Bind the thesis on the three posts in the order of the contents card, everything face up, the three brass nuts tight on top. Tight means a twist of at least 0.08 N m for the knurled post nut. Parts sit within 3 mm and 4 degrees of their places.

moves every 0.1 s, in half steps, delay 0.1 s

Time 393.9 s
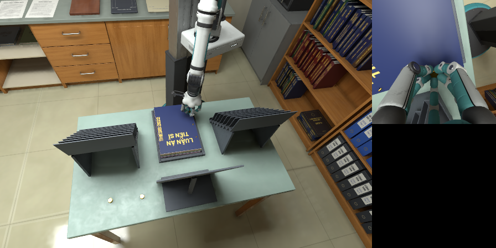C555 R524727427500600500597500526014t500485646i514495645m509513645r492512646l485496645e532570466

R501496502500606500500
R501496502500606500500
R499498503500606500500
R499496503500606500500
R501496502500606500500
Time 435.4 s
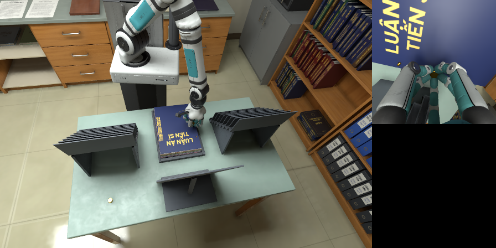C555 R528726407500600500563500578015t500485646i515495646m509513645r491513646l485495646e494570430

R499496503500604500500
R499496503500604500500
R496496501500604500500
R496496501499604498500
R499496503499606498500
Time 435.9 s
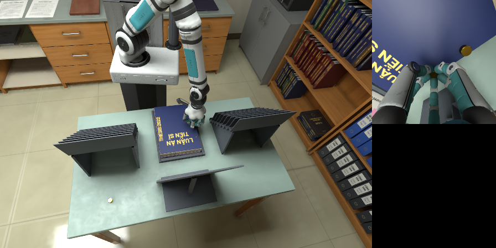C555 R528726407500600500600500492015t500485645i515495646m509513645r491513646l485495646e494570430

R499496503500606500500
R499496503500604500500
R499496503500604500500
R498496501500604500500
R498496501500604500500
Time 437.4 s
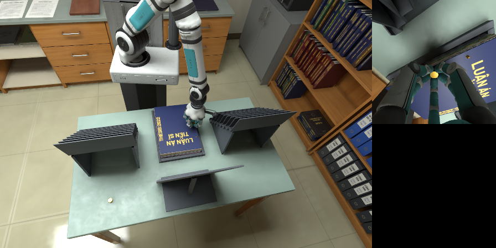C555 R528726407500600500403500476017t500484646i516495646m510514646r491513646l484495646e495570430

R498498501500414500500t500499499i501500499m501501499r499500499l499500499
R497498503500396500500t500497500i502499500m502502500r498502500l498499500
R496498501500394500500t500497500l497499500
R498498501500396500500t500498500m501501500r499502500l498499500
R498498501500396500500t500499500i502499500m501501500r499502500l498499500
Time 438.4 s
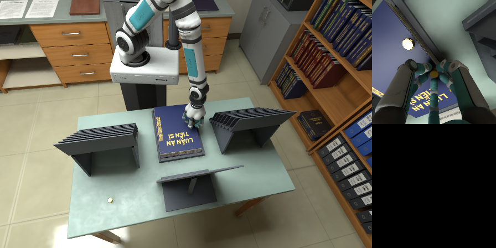C555 R528726407500600500539500408027t500478646i520493647m513517646r487517646l479493647e494569430

R499500503500396500500
R499498503500396500500
R498498501500396500500
R498498501500396500500
R498498501500396500500
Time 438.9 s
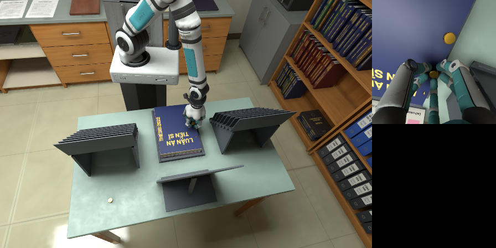C555 R528726407500600500598500480027t500478646i521493647m513517646r487518647l479493647e494569430

R498498501500396500500
R498498501498396501500
R498498501498396501500
R499498503500396500500
R498498501500396500500
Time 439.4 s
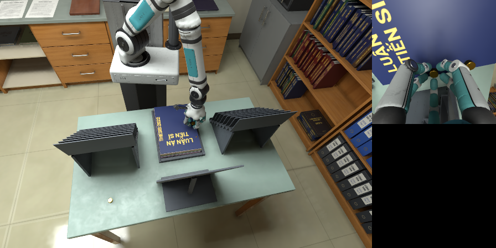C555 R528726407500600500572500570027t500478646i521493647m513517646r487518647l479493647e494569430

R498498501500396500500
R498498501500396500500
R498500501500396500500
R498500501500396500500t500503500i497501500m499498500r502498500l503501500
R499498503500396500500t500505500i495502500m497497500r503496500l505502500
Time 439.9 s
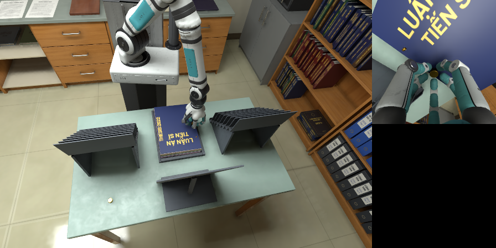C555 R528726407500600500483500598027t500478646i521493647m513517646r487518647l479493647e494570430

R497498503500402500500t500505500i495502500m497496500r503496500l505502500
R496498501500438500500t500505500i495502500m497496500r503495500l505502500
Rt500501499i497501498m499498499r502498498l503501498
Rt500504497i493502496m497496497r504495496l507502496
Rt500507496i490503494m494492494r506492494l511503493
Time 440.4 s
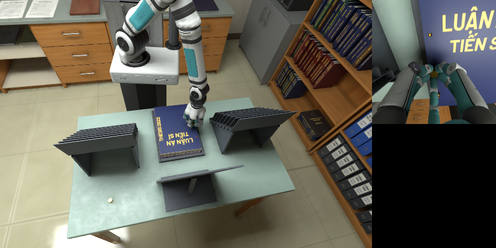C555 R528726407500600500432500574017t500483647i516495647m510514647r490513647l484495647e494569430

R498498501499506498500t500508496i489503494m494492494r506491494l512504493
R498498501499542498500
R498496501500582500500l511503494
R498496501500602500500r505492495
R498498501500604500500
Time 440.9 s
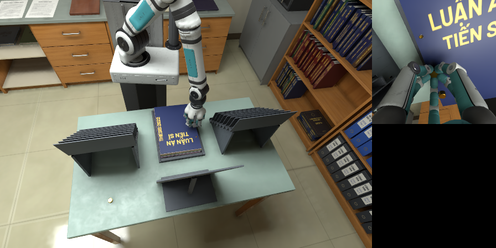C555 R528726407500600500467500594015t500484646i515495646m509513645r491512645l485496646e494570430

R498496501500604500500
R498496501500604500500
R498498501500604500500
R498498501500604500500
R498496501500606500500
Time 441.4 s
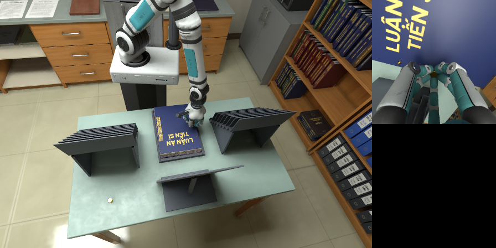C555 R528726407500600500560500580015t500484646i515495646m509513645r491512645l485496646e494570430

R498496501500606500500
R498498501499604498500
R497498503499604498500
R497496503500604500500
R498496501502604499500
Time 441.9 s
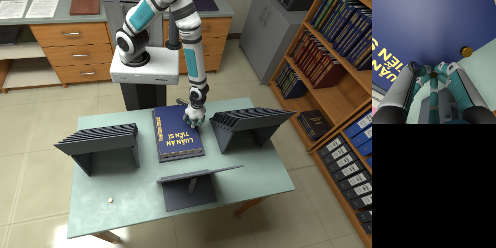C555 R528726407500600499600500495015t500484646i515495646m509513645r491513646l485496646e494570430

R498498501500604500500
R498496501500604500500
R499496503500604500500
R499498503499604498500i490504494m496492495r504491495l512502493
R498496501499604498500
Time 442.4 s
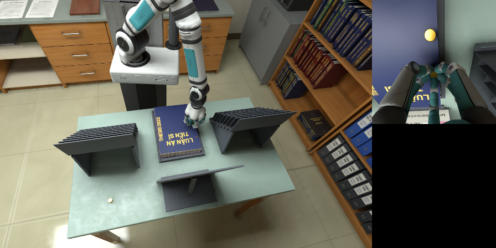C555 R528726407500600500553500415015t500485646i515495646m509513645r491513646l485496646e495570430

R498496501500604500500
R499498503500604500500
R499496503499604498500
R498496501499604498500
R498496501500606500500
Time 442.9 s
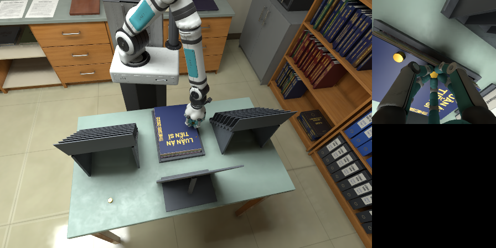C555 R528726407500600500469500405015t500485645i515495646m509513645r491512646l485495646e494570430

R499496503500606500500t500506497i491504495m496493496r504493496l510502495
R499498503500604500500t500503499i496502498m498497498r502497498l505501498
R498496501500604500500t500499500i500499500m500499500r500499500l499500500
R498496501500564500500m501500500r499500500
R499498503500484500500t500499500i501500500m500501500r499500500
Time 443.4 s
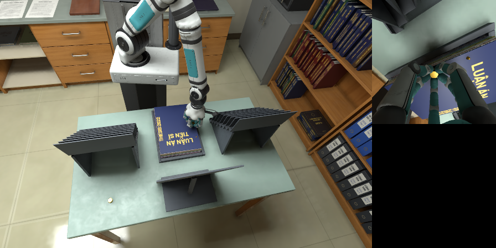C555 R528726407500600500404500473016t500484646i516495646m510513645r491513646l484495646e494570430

R499498503500422500500m500501499r499500499l500499499
R498498501500398500500t500498499i502500499m501501499r499501499l498499499
R496498501499394498500t500497500i502499500m502502500r498502500l497499500
R496498501499396498500i502499500m502502500r499503500
R498498501500396500500i502499500
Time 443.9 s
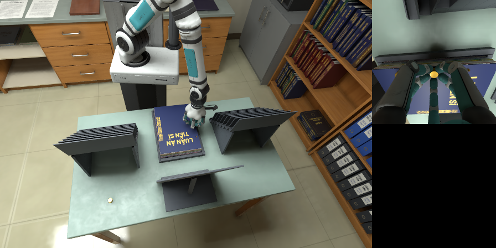C555 R528726407500600500442500418022t500481646i518494646m511516645r489515646l482494645e494569430

R500498500500396500500t500498501m501501501l498500501
R498500501500396500500i502499501r499501501
R496500501500396500500m501501501r499501501l498499501
R498498501500396500500t500499500
R498498501500396500500
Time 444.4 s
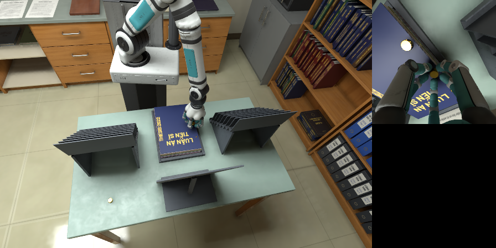C555 R528726407500600500535500406027t500479647i520493647m513517646r487517646l480493646e494570430

R498498501500396500500
R499498503500396500500
R499498503498396501500
R498498501498394501500
R498498501500396500500
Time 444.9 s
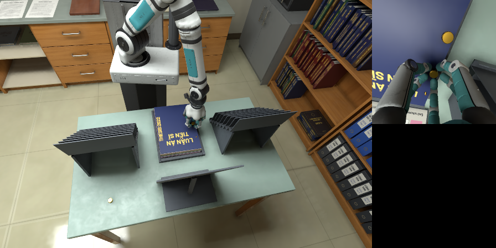C555 R528726407500600500597500476027t500478646i521493647m513518646r487517647l479493647e494569430

R498498501500396500500
R498498501500396500500
R498498501500396500500
R498498501500396500500
R498500501500396500500
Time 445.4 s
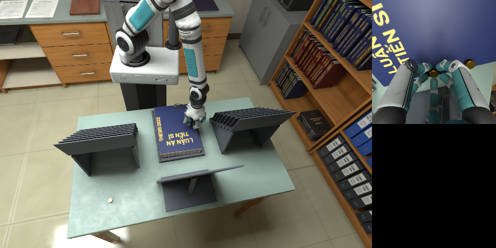C555 R528726407500600500574500567027t500478646i521493647m513518646r487517647l479493647e494569430

R498500501500396500500
R499498503500396500500
R499498503500396500500
R498498501500396500500t500502500i498501500m499499500r501498500l502501500
R498498501500396500500t500505500i495502500m497497500r503496500l505502500
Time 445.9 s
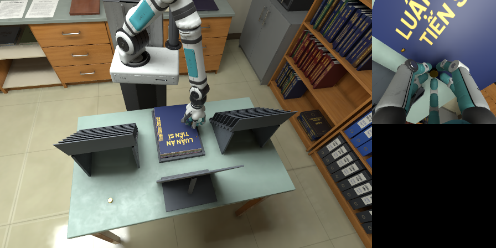C555 R528726407500600500486500599027t500478646i521493647m513518646r487517647l479493647e494570430

R496498501499398498500i495502500
R496498501499430498500t500505500i495502500m497496500r503496500l505502500
R498498501500472500500t500501500i498500499m500499500r501499499l502501499
Rt500503498i494501497m498496498r503496497l506502497
Rt500506496i490503494m495493495r506492495l510503494
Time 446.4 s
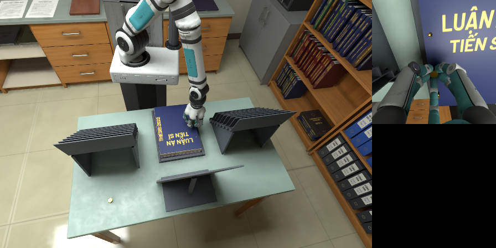C555 R528726407500600500432500574018t500483647i516495647m510514647r490514647l484495647e494569430

R498498501500504500500t500508496i487503493m494491494r507490494l512504493
R498498501500536500500r506491494
R498498501500576500500m495493495
R498498501500598500500l510503494
R498498501500604500500i489504493
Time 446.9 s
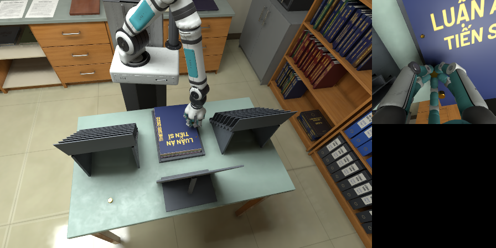C555 R528726407500600500464500593015t500484646i515495646m509512645r492513646l485495646e494570430

R498498501500604500500
R498498501500604500500
R499498503500604500500
R497496503500604500500
R496496501500604500500
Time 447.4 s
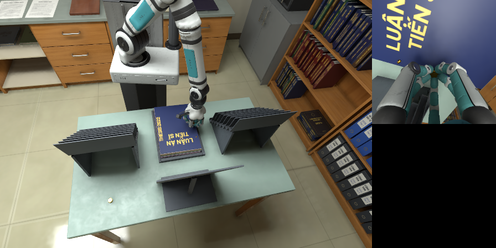C555 R528726407500600500556500583015t500484646i515496646m509512645r492513645l485495646e494570430

R498498501500604500500
R499498503500604500500
R499496503500604500500t500507496i489503494m494494496r504491495
R498496501500606500500
R498498501500606500500
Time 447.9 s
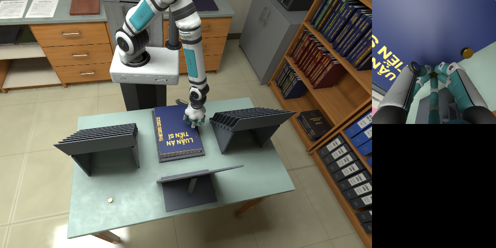C555 R528726407500600500600500510015t500485646i515496646m509512645r491513645l485495646e494570430

R499498503500604500500
R499496503500604500500
R498496501500604500500
R498498501499604498500
R498498501499604498500
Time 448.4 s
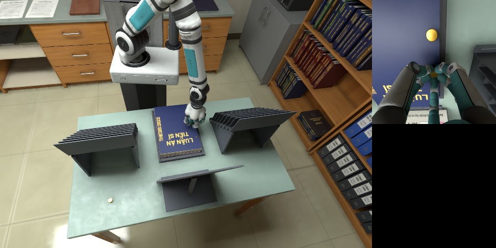C555 R528726407500600500564500423015t500485646i515496646m509513645r491513646l485495646e495570430

R498496501500604500500
R498498501500604500500
R498498501500604500500
R497496503499604498500
R496498501499604498500
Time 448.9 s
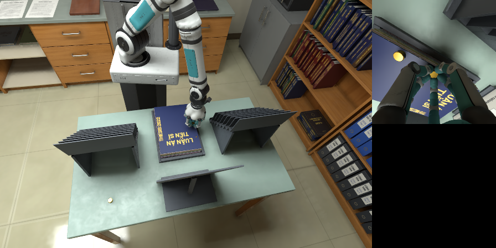C555 R528726407500600500463500407015t500485646i515496646m509513645r491513646l485495646e495570430

R498498501500604500500
R499496503500606500500t500503498i494501497m498496498r502495497l505501497
R499496503500606500500t500501500i499500500m500501500r500500501l500501500
R498498501500578500500t500499500i501500500r500501500l499500500
R498498501500500500500m500501500r499500500
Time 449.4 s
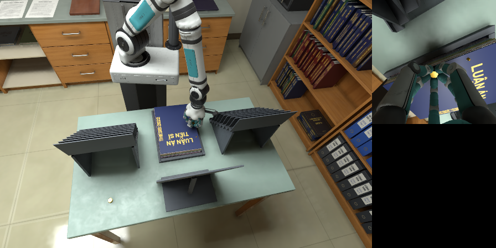C555 R528726407500600500405500470016t500484646i516495646m510513646r491513646l485495646e495570430

R497498503499430498500t500499499i501500499r499500499l499499499
R497498503499400498500t500499500m501501500r499501500
R498498501500396500500t500497500i503499500m502502500r498503500l497499500
R500498500500396500500m502502499
R498498501500396500500i502499500m501501500
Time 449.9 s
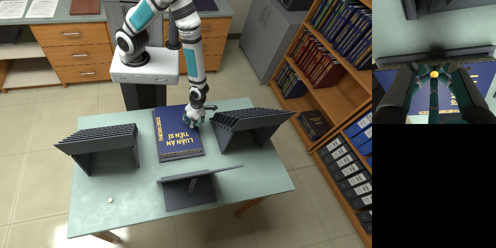C555 R528726407500600500439500421022t500481646i518495646m511516646r489515646l482494645e494570430

R498498501500396500500t500498500
R498498501500396500500i501499500m501501501r499501500l499499500
R498498501500396500500t500499501l499499501
R498500501500396500500t500499501m501501501
R498500501500396500500l499500501
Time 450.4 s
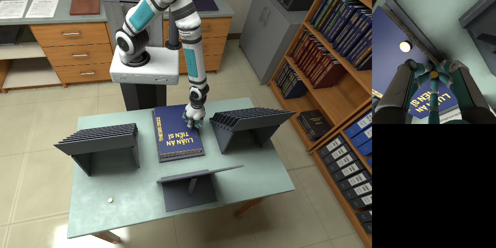C555 R528726407500600500531500405026t500479646i520494646m512517646r487517646l480493646e494570430

R498498501500396500500
R498498501500396500500
R498498501500394500500
R499498503500394500500
R499498503500396500500
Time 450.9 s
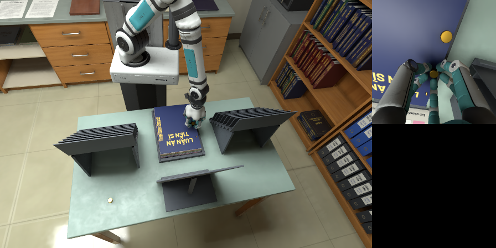C555 R528726407500600500593500463027t500478647i520494646m512518647r487517646l479493647e494570430

R498498501498396501500
R498498501498396501500
R496498501500396500500
R496498501500396500500
R498498501500396500500
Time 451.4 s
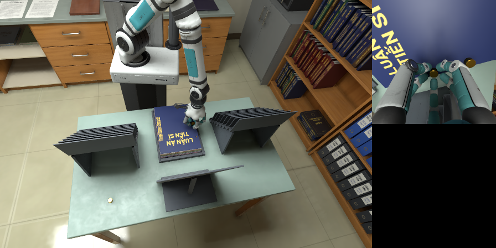C555 R527726407500600500577500564027t500478647i520494646m512518647r487517646l479493647e494570430

R499500503500396500500
R498500501500396500500
R498498501500396500500
R498498501500396500500t500502500m499498500r500500501l502501500
R498498501500396500500t500505500i496501501m497496500r502497501l505502500
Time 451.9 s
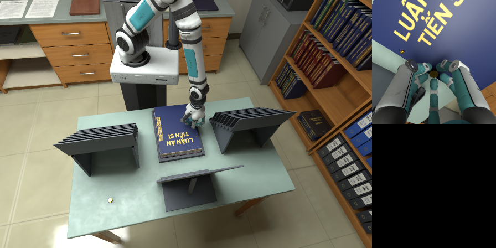C555 R528726407500600500500500600027t500478647i520494646m512518647r487517646l479493647e495570430

R498498501500396500500t500505500m497495500l505502500
R498498501500424500500t500505500i495501500m497495500r503495500l505502500
R499498503500466500500t500502499i497501498m498497498r502497498l503501498
Rt500505497i494502496m496494496r504494496l507502496
Rt500508495i490503494m493491493r506492494l511504493
